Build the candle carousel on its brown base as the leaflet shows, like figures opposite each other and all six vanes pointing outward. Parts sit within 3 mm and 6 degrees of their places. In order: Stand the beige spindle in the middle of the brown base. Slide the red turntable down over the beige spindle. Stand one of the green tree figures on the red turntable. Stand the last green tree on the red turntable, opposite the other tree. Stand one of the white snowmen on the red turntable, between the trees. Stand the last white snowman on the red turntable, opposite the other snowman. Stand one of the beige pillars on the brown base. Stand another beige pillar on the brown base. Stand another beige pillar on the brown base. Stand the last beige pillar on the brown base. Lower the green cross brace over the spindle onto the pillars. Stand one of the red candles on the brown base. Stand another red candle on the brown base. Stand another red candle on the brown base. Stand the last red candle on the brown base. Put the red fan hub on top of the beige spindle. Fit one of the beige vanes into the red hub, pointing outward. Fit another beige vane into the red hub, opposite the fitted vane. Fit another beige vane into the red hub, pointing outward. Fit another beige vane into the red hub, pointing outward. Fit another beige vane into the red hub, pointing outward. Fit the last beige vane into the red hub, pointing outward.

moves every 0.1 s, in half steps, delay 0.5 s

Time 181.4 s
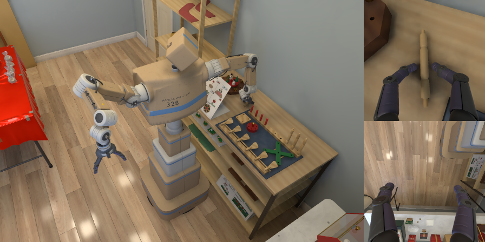C546 R416768435500600500586500551126t500426646i500574647e394686484 L638850647534578552583500444030t500524646i500477646e617742631

Lt500493500i500506500
L498502504t500493499i500506499
Lt500494499i500506499
Lt500494499i500506499
Lt500494500i500505500
Lt500497499i500504499
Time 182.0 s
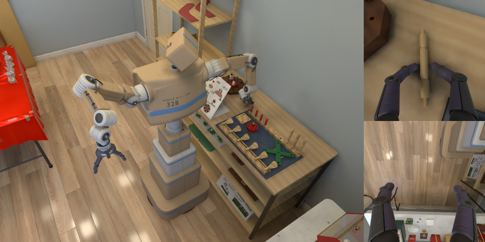C546 R416768435500600500586500551126t500426646i500574647e394686484 L638850647535578551583500444026t500522647i500479647e617742631

Lt500491496i500513495
Lt500485493i500521490
Lt500483492i500522489
Lt500483493i500523489
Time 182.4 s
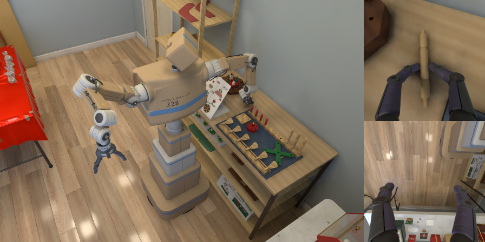C546 R416768435500600500586500551126t500426646i500574647e394686484 L638850647535578551583500444016t500517646i500485647e617742631

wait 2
L496496502
L496488502
L498476506498494502500t500486494i500519491
L500464508496488502500t500491497i500512495
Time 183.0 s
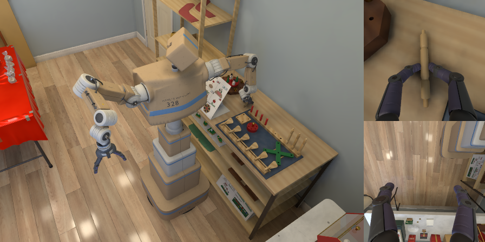C546 R416768435500600500586500551126t500426646i500574647e394686484 L638850647535578551583500444012t500515646i500487646e617742631

L504456516492474504500t500493497i500510496
L506452526488462506500
L509452534482448508500t500492497i500512496
L509452538478438506500t500490496i500514494
L511452542474434504500t500488495i500516493
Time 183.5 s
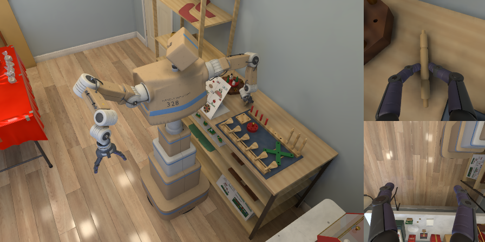C546 R416768435500600500586500551126t500426646i500574647e394686484 L638848648533579552584500446012t500515646i500487646e618740629

L509456544474434502500t500487495i500519492
L509460544474434500500t500488495i500516493
L507464544474434496500t500487495i500519492
L503468544476434492500t500485494i500521491
